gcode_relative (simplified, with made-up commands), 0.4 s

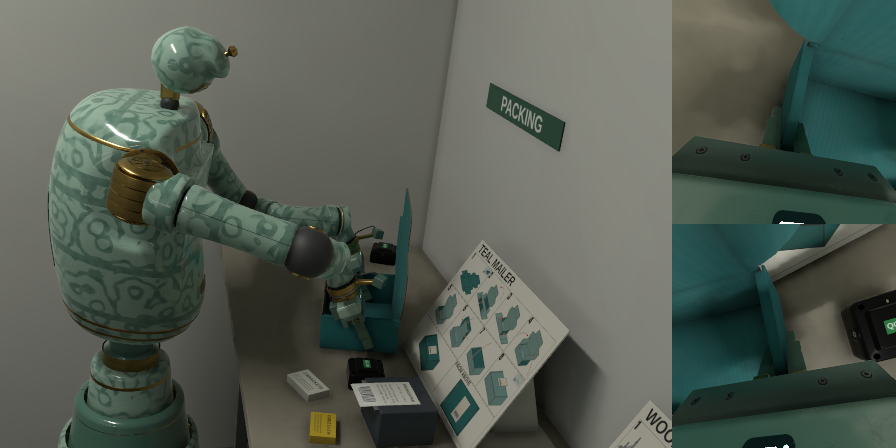R 521 -15 29, 47 -2 -88, -4 -100 0, 9. L 531 235 28, 48 -2 -88, -3 -100 0, 9. Base. Camera 362 -1589 869, 4 94 -34, 100 0 10

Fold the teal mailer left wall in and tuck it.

T1 G91 G1 X0.2 Y-0.4 Z-1.7 A-0.3 B0.0 C0.0 S6.6
T2 G91 G1 X0.1 Y0.2 Z-0.9 A0.0 B0.0 C0.0 S6.6
M100 (base) -0.4 -0.4 0.1
